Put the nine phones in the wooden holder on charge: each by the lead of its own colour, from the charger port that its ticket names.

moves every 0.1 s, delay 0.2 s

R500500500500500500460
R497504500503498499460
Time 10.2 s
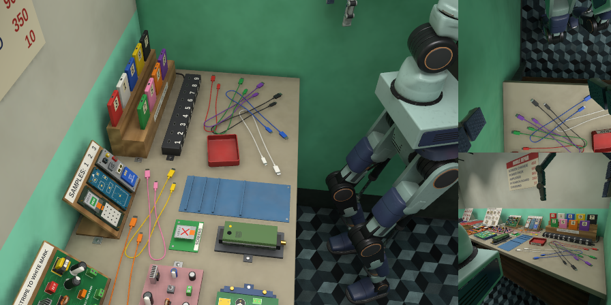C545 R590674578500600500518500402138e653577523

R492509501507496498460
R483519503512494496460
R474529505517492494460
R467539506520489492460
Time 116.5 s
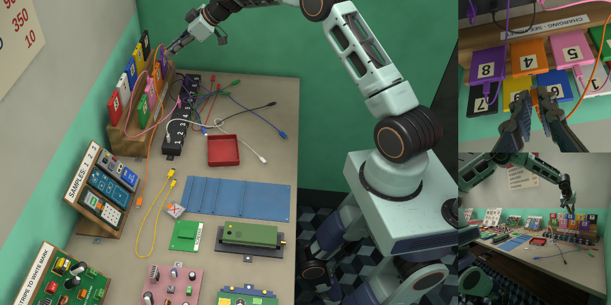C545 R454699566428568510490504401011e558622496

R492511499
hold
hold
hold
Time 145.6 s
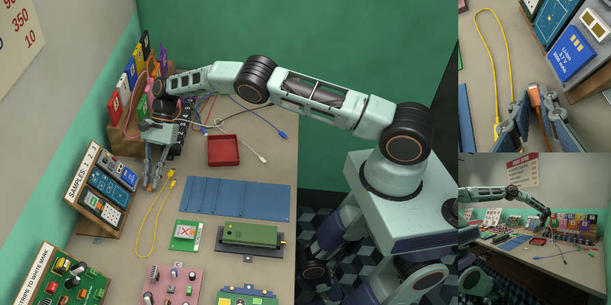C545 R444753472480577439405500530015e519658469

hold
R501496499
R501490499
R499482500
R500479500500500500500
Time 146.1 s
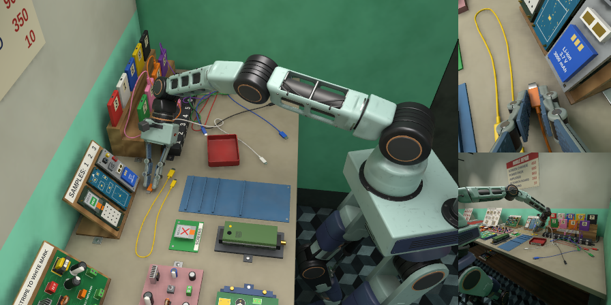C545 R444752472481577439405500530015e519657468

R500485500
hold
hold
hold
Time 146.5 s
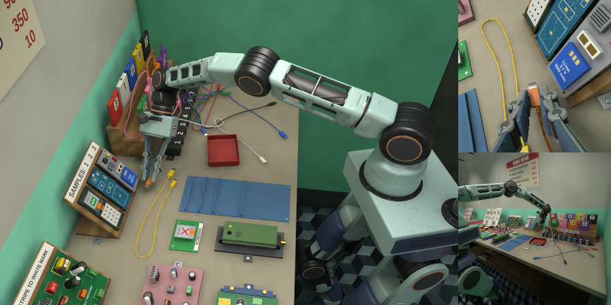C545 R444745472480577439405500531015e520651468

R500487502501499503500
R502474506504496507500
R508464518510489516500
R513461530516482524500
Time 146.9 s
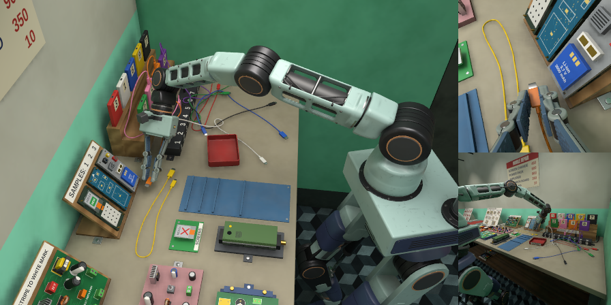C545 R444744472480576439405499530015e520649467

R517463541520478529500
R519470547524477530500
R518479551527477528500e528462508
R517485552529478526500e527471511
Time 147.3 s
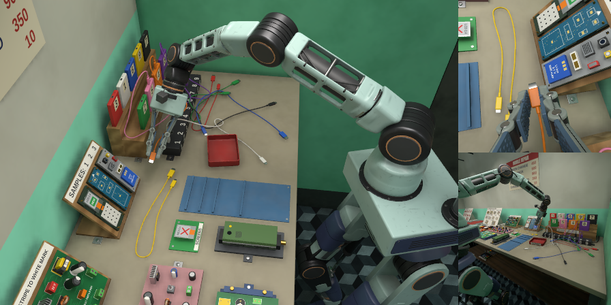C545 R449728484466580450407463504015e528627467

R514493554531480524500e526479515
R512498555533482523500e526486519
R509499554534482520500e524491520
R507497554536482517500e523496522
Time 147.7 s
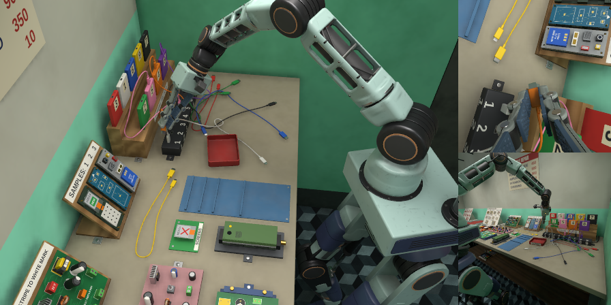C545 R457721506446579472434440455015e541613473

R505494553537482514500e521499521
R503494550537482511500e518502520
R502501540532485507500e513507519
R503512529525489505500e509512519
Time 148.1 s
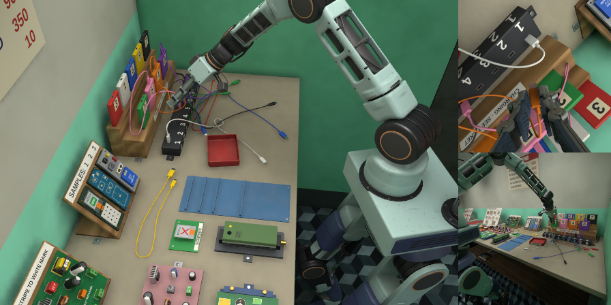C545 R460720530430572496466462414015e551611482

R504527517517493503500
R505540509511495502500
R504539503
R503529501502499501500
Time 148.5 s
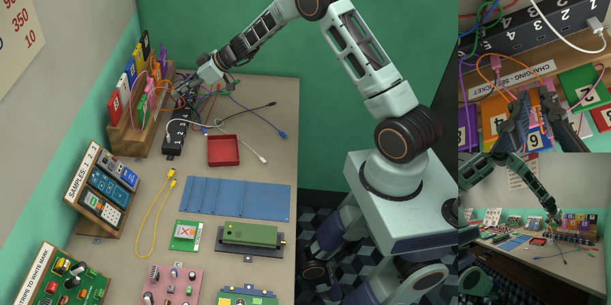C545 R461722543425565509483493402015e555616490

R502515500
R501505499
hold
hold
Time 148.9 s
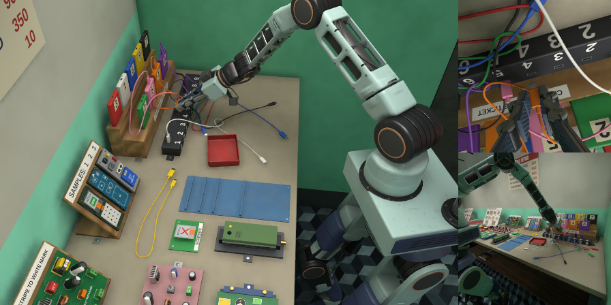C545 R463737544424563511486500401015e554625495

R499504499500499500500
R498508499499497500500
R499508499
R500506500
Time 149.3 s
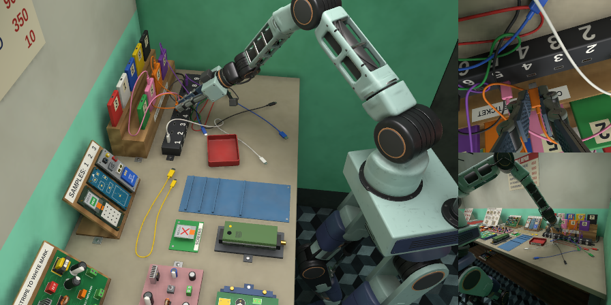C545 R463737544424564511486500401015e554625496

R500504500
R500504500
R500505500
R501507500
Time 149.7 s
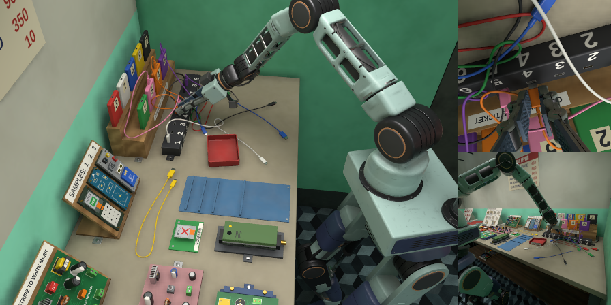C545 R463741544423564508488499401015e553628497

R501510500
R501513500
R501515499
R501517499
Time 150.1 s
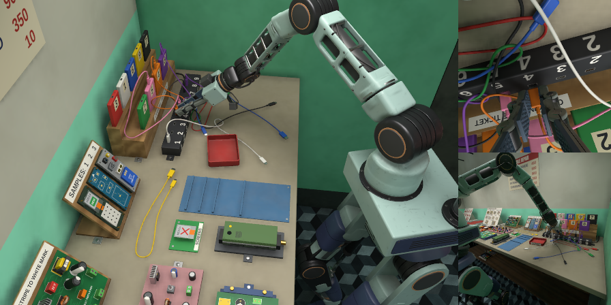C545 R463742544423563509488499401015e553629498

R501518499
R502518499
hold
hold
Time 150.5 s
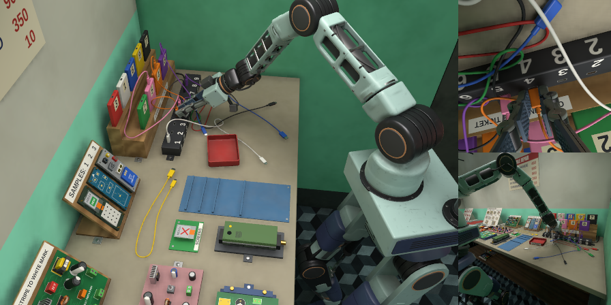C545 R463743544422562509488499401015e553631498

R501510500
R501506500
R501503499
R500500499
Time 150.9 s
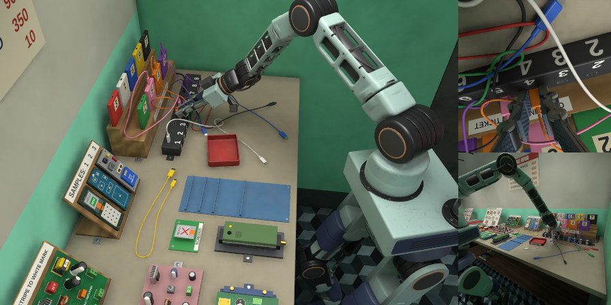C545 R463743544422562509489499401015e553631498

R500498500
hold
hold
R501498500500500500510
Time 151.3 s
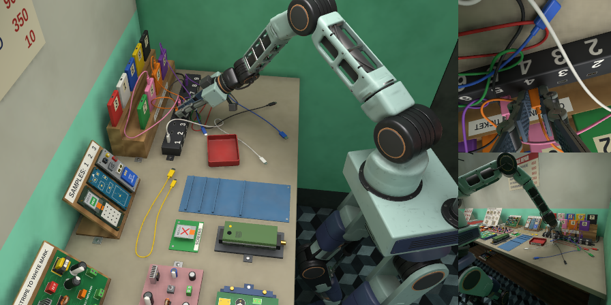C545 R463743544423564508488499401015e553630497

hold
hold
hold
R501499499
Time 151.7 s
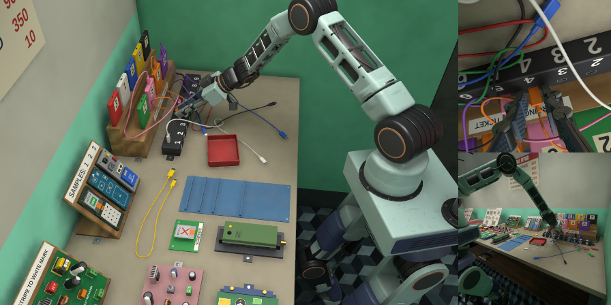C545 R463743544423564509488499401025e553630497

R507492499
R514484498500500499500
R522475495499499496500
R526467489498498492500
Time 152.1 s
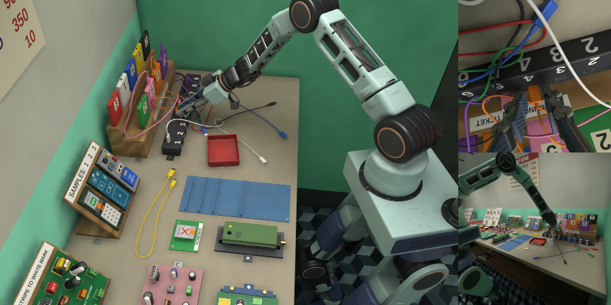C545 R465741544424564509488499401025e554628497

R525461479496496485500
R522458471495494479497
R521457470497492474497
R521459472500491472500
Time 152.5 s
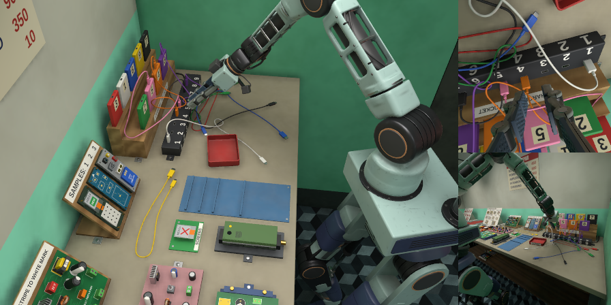C545 R475726537434575503492497400025e557612488

R515466475504491472500
R507478477507492474500
R498491480510493476500
R492500482511495479500
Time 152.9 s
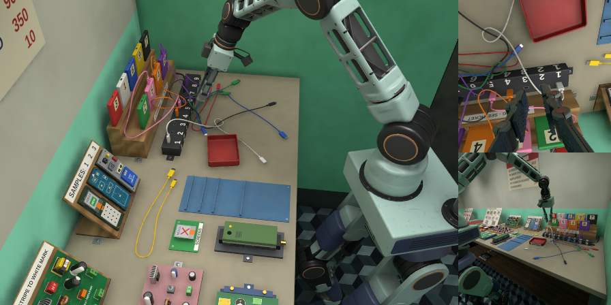C545 R482710525467594498504499400022e549601466

R491503486509496484500
R493503491506497489500
R497502497503499494500
hold
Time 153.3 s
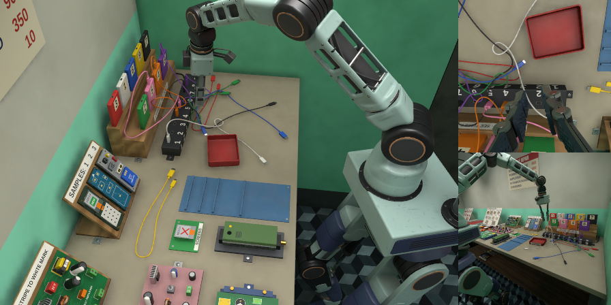C545 R480710518492599509512510401022e539604452

hold
hold
B500499500
B498496500
B496492500
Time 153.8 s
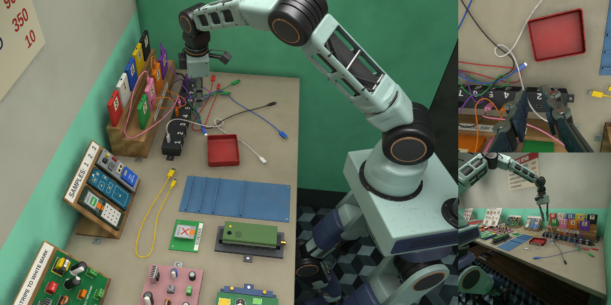C545 R479710518497599511513511402022e536606450

B495488500
B494484500
B492480500
B490476500
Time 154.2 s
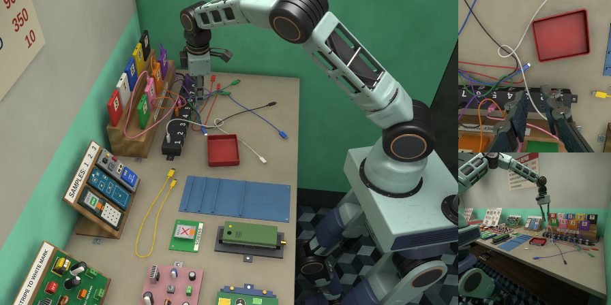C545 R480710520497599511513511402022e537606453

B488473500
R500500500 B487471500
B486469500
B486466500
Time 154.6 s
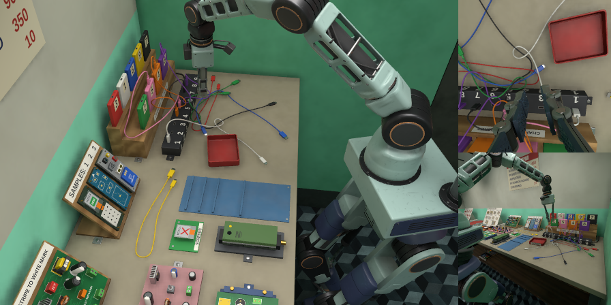C545 R483710531497599511513511402022e539606464

B485464500
B484462500
B484462500
B484462500
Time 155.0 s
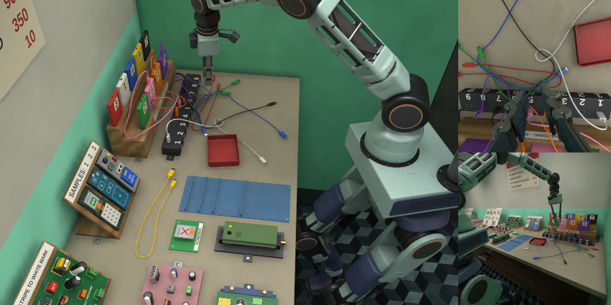C545 R486710544497599511513511402022e543606479

B484462500
B484462500
B484463500
B485465500
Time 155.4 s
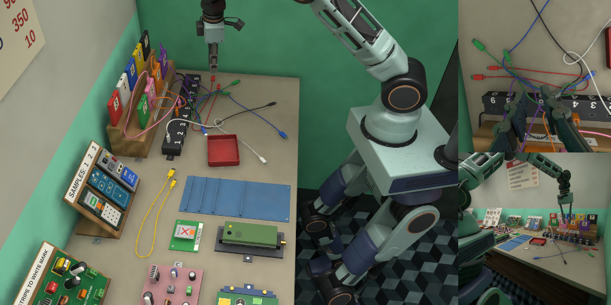C545 R490710564497599511513511402022e547606497

B486467500
B487469500
B488471500
B489474500
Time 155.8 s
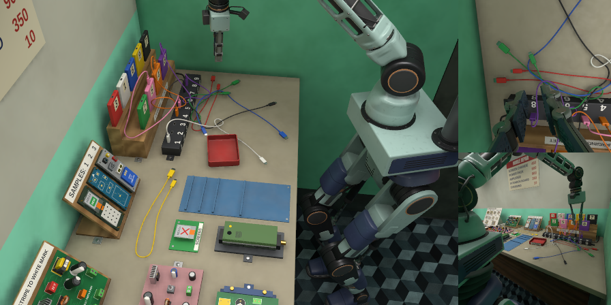C545 R494710580497599511513511402022e551606513

B490478500
B492482500
B494486500
B496490500
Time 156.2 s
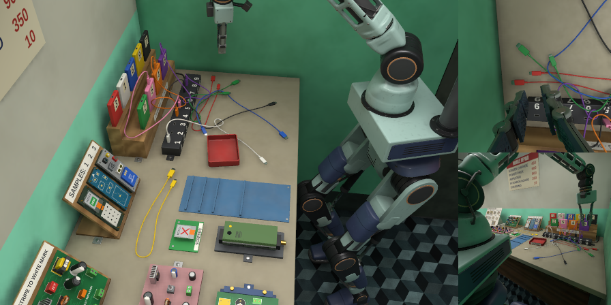C545 R497710593497599511513511402022e554606525

B497494500
hold
hold
hold
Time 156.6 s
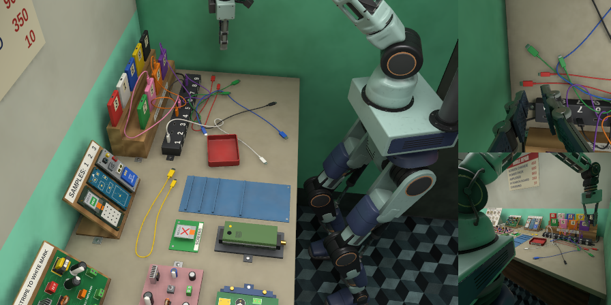C545 R498710598497599511513511402022e555606530

hold
hold
R500505497500500496500
R500513493500500490503
